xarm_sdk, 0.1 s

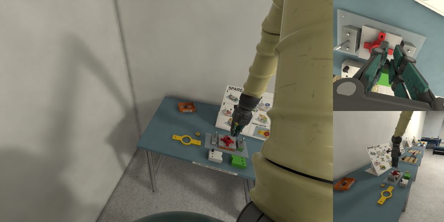R 458 -606 120, -1 0 -100, -65 -76 1, 12. Base. Camera 129 -35 698, 71 -30 -63, -39 -92 0
arm.set_servo_cartesian([458.2, -605.7, 120.1, 179.6, 0.2, -40.8])
arm.set_gripper_position(94)
base.move(0.0, 0.0, 0.0)

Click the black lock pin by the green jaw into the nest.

arm.set_servo_cartesian([491.0, -611.5, 103.5, 179.9, -0.2, -40.7])
arm.set_gripper_position(21)
base.move(-0.2, 0.0, 0.0)
